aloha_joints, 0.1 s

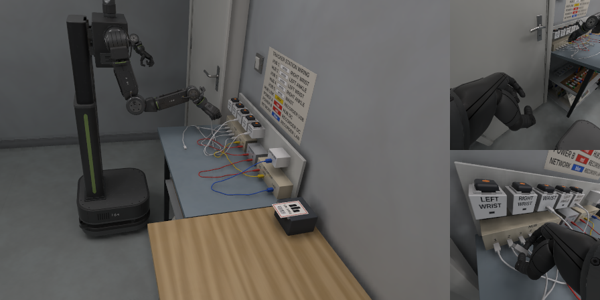R joints 8 12 6 99 3 -63 55, 563 -310 87, 37 33 -87, 67 -75 0, 2, tips 16 28 91, 15 47 92, 6 38 53, -9 36 47, -18 35 43. L joints -51 40 45 131 95 -67 -9, 271 317 181, -14 -51 -85, -96 26 0, 11, tips 14 -23 90, 14 -56 91, 5 -36 62, -9 -34 56, -18 -33 50. Torso joints 781. Base. Camera 4 -1889 843, 32 81 -49, 94 -32 10
[-0.887, 0.705, 0.781, 2.290, 1.651, -1.161, -0.153, 0.13, 0.014, -0.023, 0.090, 0.014, -0.056, 0.091, 0.005, -0.036, 0.062, -0.009, -0.034, 0.056, -0.018, -0.033, 0.050, 0.141, 0.214, 0.103, 1.736, 0.056, -1.107, 0.964, 0.03, 0.016, 0.028, 0.091, 0.015, 0.047, 0.092, 0.006, 0.038, 0.053, -0.009, 0.036, 0.047, -0.018, 0.035, 0.043, 0.781, 0.000, 0.000, 0.000]

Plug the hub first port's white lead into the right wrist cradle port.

[-0.886, 0.704, 0.780, 2.289, 1.650, -1.161, -0.153, 0.13, 0.014, -0.023, 0.090, 0.014, -0.056, 0.091, 0.005, -0.036, 0.062, -0.009, -0.034, 0.056, -0.018, -0.033, 0.050, 0.235, 0.174, 0.059, 1.701, -0.241, -1.253, 1.300, 0.00, 0.018, 0.050, 0.076, 0.021, 0.027, 0.076, 0.006, 0.037, 0.053, -0.009, 0.036, 0.046, -0.018, 0.035, 0.043, 0.781, 0.000, 0.000, 0.000]
